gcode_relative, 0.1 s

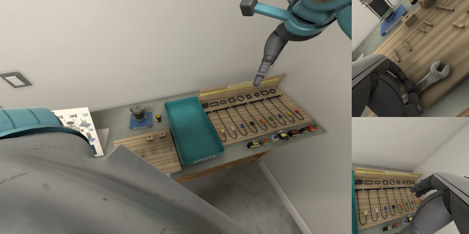R 458 22 577, 0 0 -100, 100 0 0, 96, tips 15 -12 123, 21 106 124, 4 106 125. L 116 314 7, -3 -5 -100, -66 -75 6, 2, tips 19 -34 106, 19 -57 108, 7 -45 63. Base. Camera 76 41 781, 51 33 -79, 55 -84 0

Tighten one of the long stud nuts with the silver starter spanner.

T2 G91 G1 X0.0 Y0.0 Z0.0 A0.0 B0.0 C0.0 S4.1
T2 M100 (thumb) -0.2 1.1 0.1
T2 M100 (index) -0.2 -1.3 0.3
